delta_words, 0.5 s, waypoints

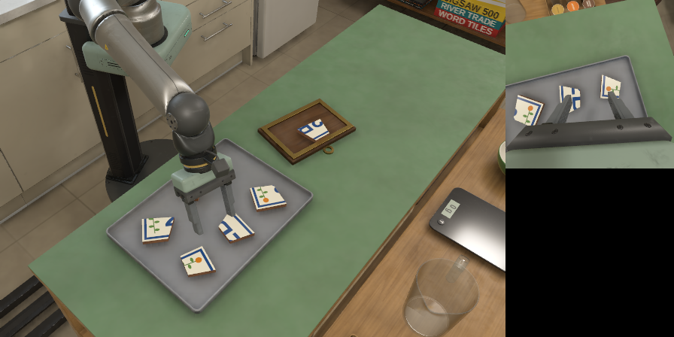R -60 772 549, 19 91 -36, -78 -8 -63, 68. Camera 864, 2 75 66, 100 -2 0

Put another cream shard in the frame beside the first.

R left 37 down 29 near 51 tipaway 2 cw 12 tipright 4
